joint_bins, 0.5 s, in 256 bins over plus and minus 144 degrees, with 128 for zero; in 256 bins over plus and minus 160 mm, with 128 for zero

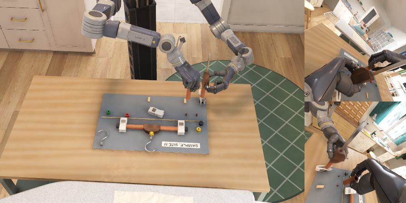R joints 21 105 -105 85 86 -43 27, 561 -16 194, 5 -3 -100, 74 67 2, 10, tips 15 33 124, 24 57 125, 6 59 125, -10 42 56, -22 42 51. L joints 48 39 -54 73 101 -70 20, 537 83 162, -28 -94 -17, -94 24 25, 34, tips 15 -22 124, 24 -72 125, 6 -70 125, -10 -43 56, -22 -42 51. Torso joints 589. Base. Camera 1444 -514 1266, -61 22 -76, 34 94 0

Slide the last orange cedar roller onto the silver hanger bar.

128 132 146 126 134 111 119 0 128 128 128 128 128 128 128 128 128 128 128 128 128 128 128 128 128 128 128 128 128 128 51 128 128 128 128 128 128 128 128 128 128 128 128 128 128 128 128 128 128 128
